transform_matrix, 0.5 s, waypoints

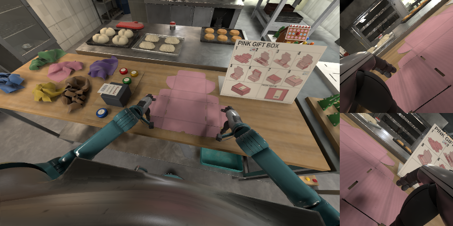R 460 -198 31, 33 7 -94, 94 -3 33, 96, tips 11 -13 122, 21 106 124, 4 106 125. L 462 184 31, 33 -8 -94, -94 -1 -33, 96, tips 12 13 122, 21 -106 124, 4 -106 125. Base. Camera 123 13 541, 54 11 -83, 19 -98 0
right matrix: 0.006 0.943 0.332 0.460 0.997 -0.031 0.070 -0.198 0.077 0.331 -0.940 0.031; gripper: 0.096; thumb: 0.011 -0.013 0.122; index: 0.021 0.106 0.124; middle: 0.004 0.106 0.125
left matrix: -0.014 -0.942 0.334 0.462 -0.997 -0.012 -0.075 0.184 0.075 -0.334 -0.940 0.031; gripper: 0.096; thumb: 0.012 0.013 0.122; index: 0.021 -0.106 0.124; middle: 0.004 -0.106 0.125
base: 0.000 0.000 0.000

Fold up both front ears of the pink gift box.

right matrix: 0.008 0.938 0.345 0.459 0.922 -0.141 0.362 -0.203 0.388 0.315 -0.866 0.030; thumb: 0.021 -0.013 0.123
left matrix: -0.009 -0.942 0.336 0.463 -0.921 -0.123 -0.369 0.190 0.389 -0.313 -0.867 0.030; thumb: 0.021 0.012 0.123
